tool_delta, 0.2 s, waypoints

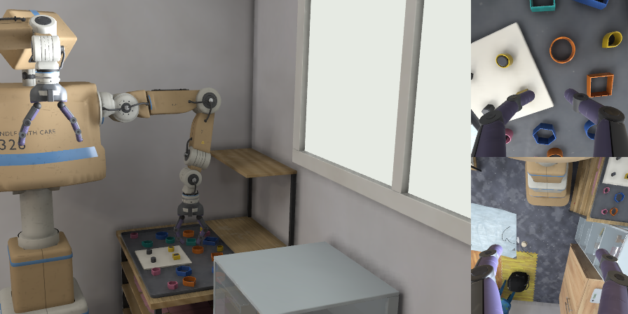R -487 268 1427, 0 100 0, 90 0 43, 126, tips 0 -74 146, 0 74 147. L -151 711 1841, 0 100 1, 100 0 3, 41, tips 0 29 146, 0 -28 147. Base. Camera 781, 0 21 98, 100 -1 0

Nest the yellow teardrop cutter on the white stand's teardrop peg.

R500500500500500500500 L526541499500500526501t500500500i500500500 B500500500
